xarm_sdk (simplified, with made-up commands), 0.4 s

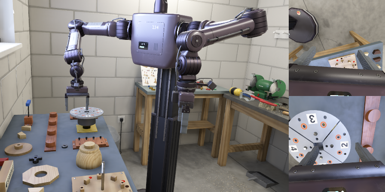R 341 -310 127, 0 0 -100, 81 -58 0, 96. L 439 380 253, 0 0 -100, 84 54 1, 110. Base. Camera 1192 745 552, -79 -56 -25, -59 80 7
right.set_servo_cartesian([340.6, -310.1, 126.6, -179.9, 0.0, 54.5])
right.set_gripper_position(744)
left.set_servo_cartesian([439.0, 380.0, 252.9, 179.7, 0.0, 122.7])
left.set_gripper_position(850)
base.move(0.0, 0.0, 0.0)

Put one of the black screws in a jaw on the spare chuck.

right.set_servo_cartesian([342.5, -292.8, 141.1, -179.8, 0.0, 52.5])
right.set_gripper_position(435)
left.set_servo_cartesian([439.2, 379.9, 252.8, 179.7, 0.0, 122.7])
base.move(0.1, 0.0, 0.0)
